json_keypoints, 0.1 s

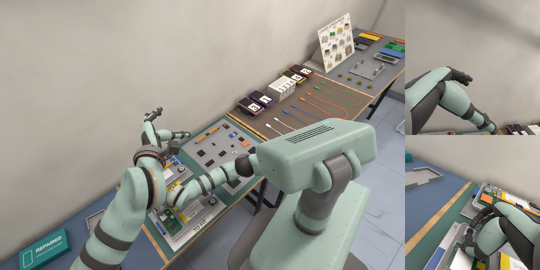R 532 137 23, 7 43 -90, 97 -22 -3, 7, tips 14 25 91, 16 51 92, 5 38 53. L 392 48 563, 7 -93 -37, -97 2 -24, 81, tips 13 10 103, 18 -89 104, 3 -89 105. Base. Camera 58 286 942, 48 -49 -73, -76 -64 -7
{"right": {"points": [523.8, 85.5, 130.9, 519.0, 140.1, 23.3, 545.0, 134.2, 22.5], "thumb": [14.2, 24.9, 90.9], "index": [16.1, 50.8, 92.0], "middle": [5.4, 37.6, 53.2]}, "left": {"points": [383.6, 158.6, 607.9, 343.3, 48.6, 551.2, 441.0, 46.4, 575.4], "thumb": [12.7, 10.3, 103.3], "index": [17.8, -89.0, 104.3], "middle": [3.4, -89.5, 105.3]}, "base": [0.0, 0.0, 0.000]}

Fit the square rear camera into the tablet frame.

{"right": {"points": [523.0, 85.1, 136.1, 517.1, 140.1, 28.6, 545.9, 133.2, 27.6], "thumb": [13.9, 23.2, 90.9], "index": [16.1, 53.8, 92.0], "middle": [5.4, 37.6, 53.5]}, "left": {"points": [383.7, 158.3, 607.9, 343.4, 48.4, 551.1, 441.0, 46.2, 575.3]}, "base": [-0.1, 0.0, 0.000]}
